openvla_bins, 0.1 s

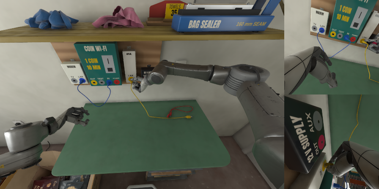R -65 -88 685, -81 -31 49, 8 77 63, 1, tips 16 37 134, 17 59 136, 7 49 67, -11 47 60. L -292 126 549, 69 31 65, 37 62 -69, 14, tips 16 -29 122, 18 -73 123, 7 -47 80, -11 -43 71. Base. Head -3 42. Camera 672, 0 -74 -67

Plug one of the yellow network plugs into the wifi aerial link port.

128 127 129 128 128 128 0 128 128 128 128 128 128 128 128 128 128 128 128 128 128 128 128 128 128 36 128 128 128 128 128 128 128 128 128 128 128 128 128 128 128 128 128
